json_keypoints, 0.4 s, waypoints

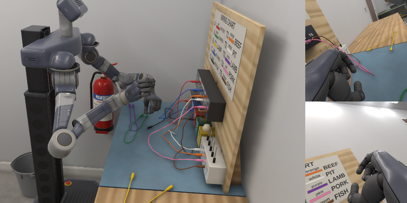R 478 -240 364, 96 19 23, -1 -76 65, 11, tips 17 29 106, 17 66 108, 6 44 74, -10 40 66, -21 40 59. L 454 -87 129, -4 -52 -86, -45 77 -45, 10, tips 17 -29 106, 18 -65 108, 6 -43 75, -10 -41 66, -21 -39 60. Base. Camera 465 -1362 786, 0 91 -41, 100 3 7
{"right": {"points": [363.6, -262.7, 337.0, 478.5, -228.6, 354.0, 478.3, -252.3, 374.2], "thumb": [16.7, 28.6, 105.9], "index": [17.4, 65.9, 107.6], "middle": [6.0, 43.5, 74.1], "ring": [-9.8, 40.2, 65.9], "little": [-21.2, 39.5, 59.5]}, "left": {"points": [458.3, -25.2, 231.6, 447.3, -75.7, 122.3, 460.8, -98.8, 135.7], "thumb": [17.3, -29.2, 106.3], "index": [17.6, -65.1, 107.8], "middle": [5.9, -43.3, 74.7], "ring": [-9.9, -40.6, 66.1], "little": [-21.5, -39.1, 60.2]}, "base": [0.0, 0.0, 0.000]}

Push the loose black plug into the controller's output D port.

{"right": {"points": [396.7, -279.3, 290.7, 513.6, -278.8, 259.4, 515.2, -301.3, 280.2], "index": [17.1, 65.9, 107.6], "middle": [5.8, 43.7, 74.2], "ring": [-9.8, 40.2, 66.0], "little": [-21.0, 39.6, 59.5]}, "left": {"points": [488.1, 18.8, 193.9, 478.6, 15.4, 73.4, 497.1, -7.7, 76.3], "index": [17.6, -64.7, 107.7], "middle": [5.9, -44.2, 74.4], "ring": [-9.9, -40.7, 66.0], "little": [-21.3, -39.2, 60.2]}, "base": [0.1, 0.0, 0.000]}
